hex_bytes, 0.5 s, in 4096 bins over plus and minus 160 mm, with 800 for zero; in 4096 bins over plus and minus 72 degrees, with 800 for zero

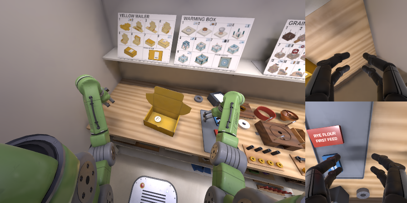R 433 646 398, 1 99 11, -98 -1 17, 75, tips 19 -45 146, 18 46 147, -18 45 146, -18 -45 147. L -299 494 461, -10 87 49, -68 -42 60, 30, tips 18 23 146, 18 -23 146, -18 -24 146, -18 23 147. Base. Head 10 48. Camera 734, 0 75 67, 100 0 0

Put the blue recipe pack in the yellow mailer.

5F639198F7ED7F875C67A8008008008008008008008008008008008007F87F97FB800800800C27800800800800800800800800800800800800800800800800800
